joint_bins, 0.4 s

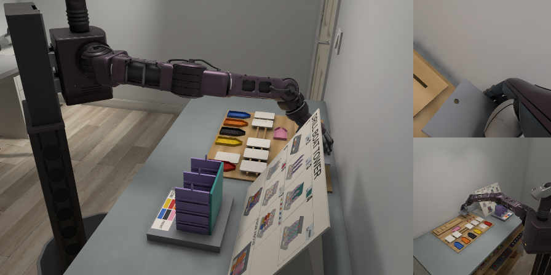R joints 97 62 -112 52 81 -48 37, 572 -554 899, 0 0 -100, 78 -63 0, 81, tips 13 -14 102, 18 91 104, 4 87 106, -10 89 102, -24 83 88. Torso joints 597. Base. Camera -131 -1230 1419, 41 78 -47, 89 -46 1

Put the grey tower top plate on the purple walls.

170 139 128 150 132 95 100 240 128 128 128 128 128 128 128 128 128 128 128 128 128 128 128 127 128 128 128
